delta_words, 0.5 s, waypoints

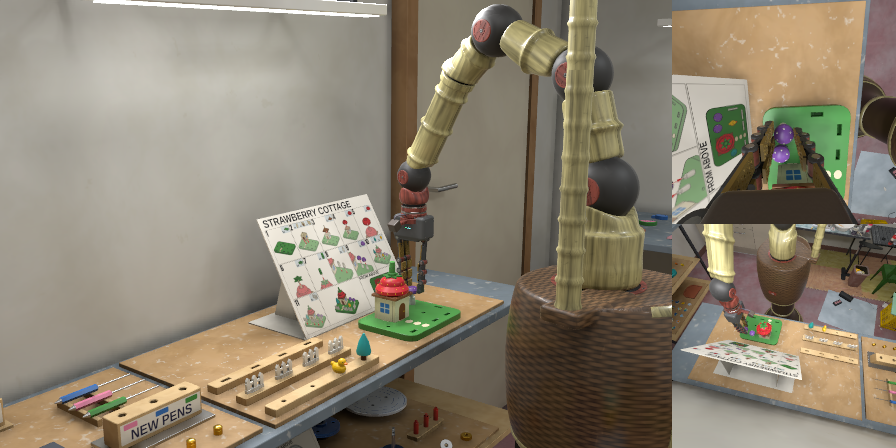R 189 564 1856, 0 100 0, 78 0 -63, 31. Base. Camera 645, 0 21 98, 100 1 0

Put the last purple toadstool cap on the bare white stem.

R down 9 away 1 close 5 B500500500
